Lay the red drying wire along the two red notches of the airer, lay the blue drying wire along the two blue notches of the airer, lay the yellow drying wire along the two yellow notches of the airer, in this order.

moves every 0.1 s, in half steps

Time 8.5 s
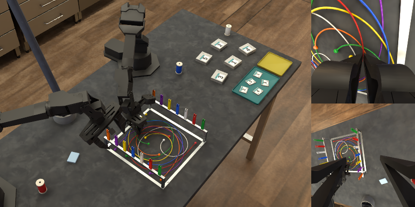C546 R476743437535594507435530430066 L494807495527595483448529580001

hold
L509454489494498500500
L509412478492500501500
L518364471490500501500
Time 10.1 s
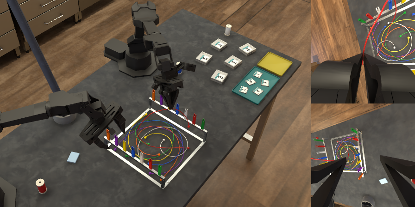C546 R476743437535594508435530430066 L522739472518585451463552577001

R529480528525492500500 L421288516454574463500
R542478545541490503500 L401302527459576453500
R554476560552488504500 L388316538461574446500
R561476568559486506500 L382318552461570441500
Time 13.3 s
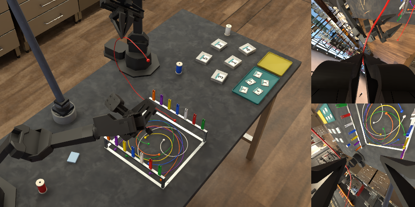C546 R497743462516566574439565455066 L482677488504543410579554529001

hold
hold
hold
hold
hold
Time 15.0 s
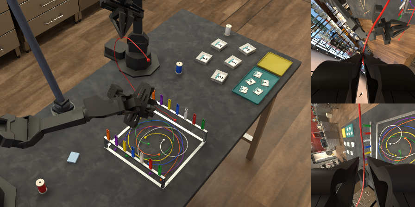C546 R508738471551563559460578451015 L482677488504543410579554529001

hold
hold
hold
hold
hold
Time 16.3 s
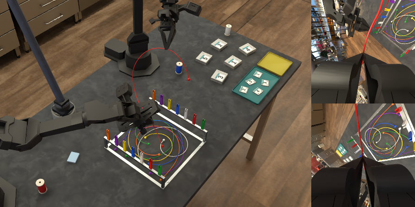C546 R506744458546576547420558485000 L517694495500564423525575562001

R478478429513562533500 L632628529539446571500
R476478428513564533500 L615642529540442569500
R476478428513566532500 L601654525541438564500
R476480430512566530500 L592660524541434558500
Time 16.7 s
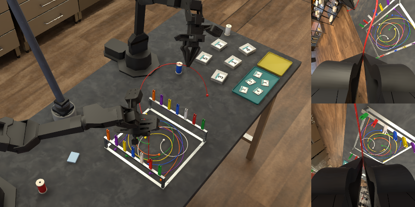C546 R503748446541584536409534525000 L540720500494580440469555577001

R478490429510568528500 L589662521541434554500
R481504430508566529500 L585658522542434549500
R481518430507556527500 L579650522538442544500
R480534433506546525500 L572638525532454538500
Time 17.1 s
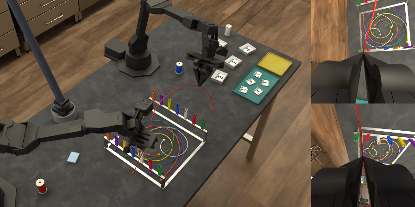C546 R500753437535590526418516556000 L552746503488590457431524569001

R483556436506530523500 L565626529523470530500
R484572440508518523500 L560616533517482526500
R489578449506510519500 L551602532511490521500
R492580450506508517500 L546590531510492516500
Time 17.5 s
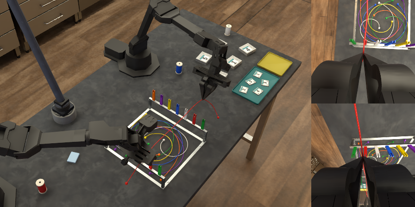C546 R498765433525593527422503562000 L557766505476591466425505566001

R494568445 L549572532
R498552444500510506500 L549554534
R500530443 L551532533
R502514442 L552516535
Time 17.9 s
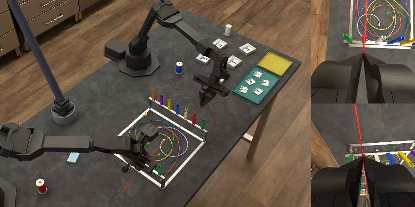C546 R497774433521593529422498562000 L557775504473590467425501566001

hold
hold
hold
hold
R502506444 L552508535
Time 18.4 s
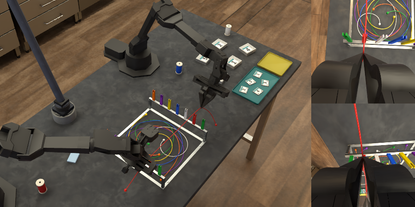C546 R497775433521593529422498562000 L557776504473590467425501566001

R502518444 L552520535
R502522444 L552526535
R501516445 L552522535
R499498452497508497500 L552512535
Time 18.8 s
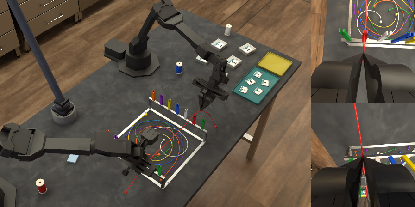C546 R497779433521593529422498563000 L557780504473590467425501566001

R497484459496506495500 L552506535
R495478461 L552502535
R495476461 L553502537
R500482456496506495500 L551504538
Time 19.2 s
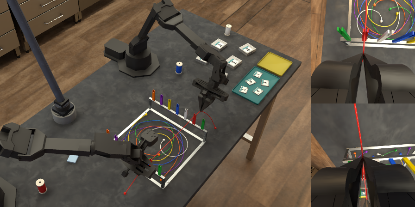C546 R497781433521593529422498563000 L557781504473590467425501566001

R506490447496508495500 L550506536
R509490444 L550504536
L552502535
hold
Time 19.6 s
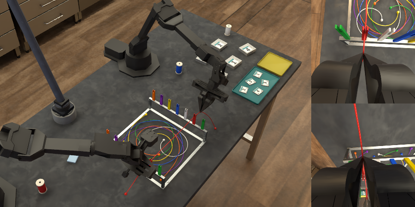C546 R498781433522593529422499563000 L557782505473590467425501566001

hold
hold
R501478460499506496500 L535490518499490498500
R497470472502504493510 L522484501496492499510
R494466481504502492509 L508482487494494500508
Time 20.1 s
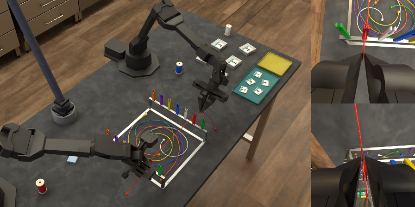C546 R497782431521593529422498563009 L558783505473590467424501565009

R496460493505502490517 L494478475492496501520
R498452513 L482476466
L484478472
hold
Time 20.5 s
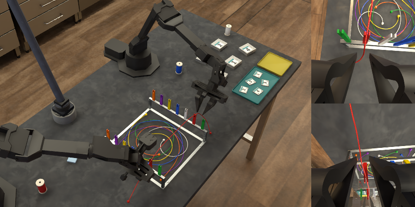C546 R496782431522593530423498564024 L555782503472590465423501564024

R503456508501498489504 L503478491495500497503
R503448497501500489500 L509466497
R503434491501502489500 L514448504494498496500
R499406484 L518422511
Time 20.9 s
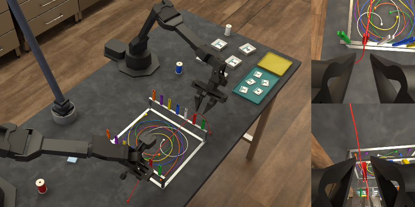C546 R496781431522593530423498563028 L556781503471589466424500565027

R495378479 L524394515
R494358477 L525374517493498492500
R496360480 L520372516
R497386486 L514396510
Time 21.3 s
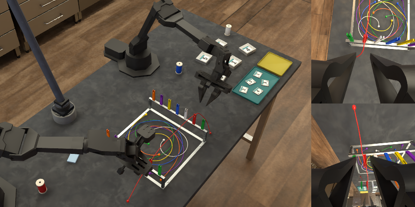C546 R494768428522593530423498564028 L558770506471590466423500564027

R499414492 L508422506
hold
R503446495 L504452501
hold
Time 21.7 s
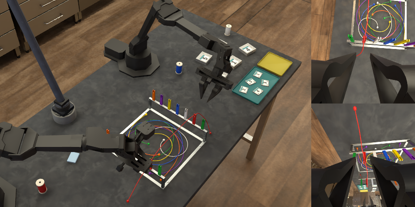C546 R494764428522593530423498564028 L558767506471590467423499564027

hold
R515492512497496491500
R525530530497492491500
R533558542497488491500
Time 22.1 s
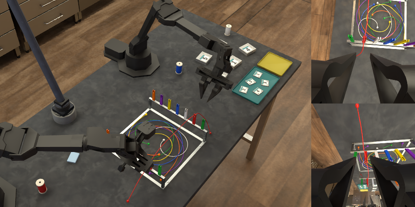C546 R496766429524592529422500563028 L558766506471590467423499564027

R534578550498486494495
R530570545
R527556535
R518534523
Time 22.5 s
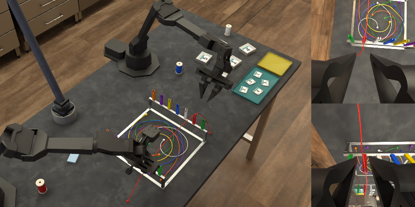C546 R500778435523593530419501559023 L558766506471590467423500564027

R511512515501498496477
R506496511
hold
hold
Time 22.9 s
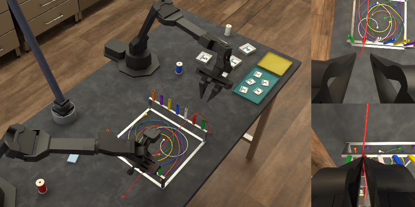C546 R501781436523593530419501558000 L558766506471590467423500564027

hold
hold
hold
hold
R498478494499502498500
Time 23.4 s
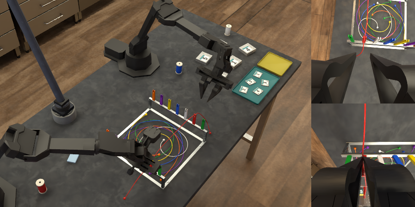C546 R501781436523593530419501558000 L558766506471590467423500564027

R492470484497504499500
R488468477494506502500
R486466471492506503500
R483464470492506503500
